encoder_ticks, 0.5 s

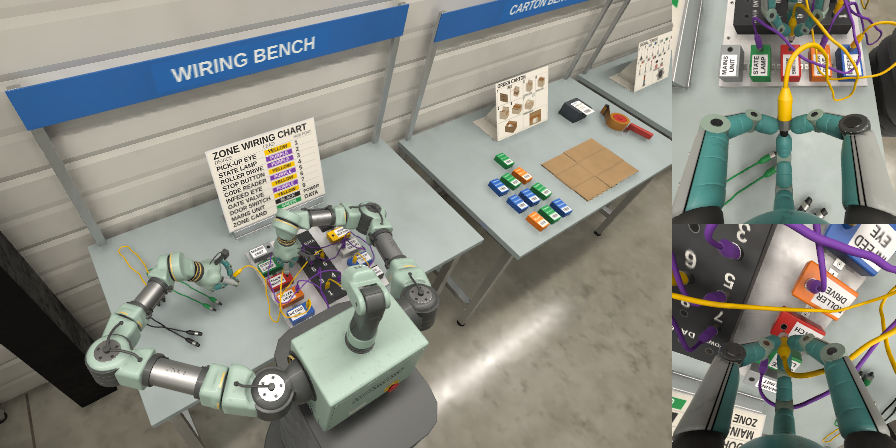R joints 79 20 -76 103 -143 128 126, 469 -52 105, 0 0 -100, 1 100 0, 9, tips 0 -13 147, 11 6 147, -10 6 147. L joints 94 53 -98 105 -77 64 -126, 484 137 150, 0 -65 -76, -87 -38 33, 12, tips 0 16 132, 13 -8 132, -10 -6 131. Torso joints 373. Base. Camera -242 334 1332, 49 -40 -77, -54 -84 9
2951,2280,1183,3217,418,3499,3476,9,0,-13,147,11,6,147,-10,6,147,3118,2646,928,3241,1170,2773,614,12,0,16,132,13,-8,132,-10,-6,131,373,0,0,2048

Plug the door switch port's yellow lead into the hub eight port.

2915,2288,1185,3216,406,3468,3480,0,0,0,140,-5,-3,137,7,-4,137,3118,2646,928,3242,1171,2773,614,0,0,6,125,2,4,121,-7,-4,130,373,0,0,2048
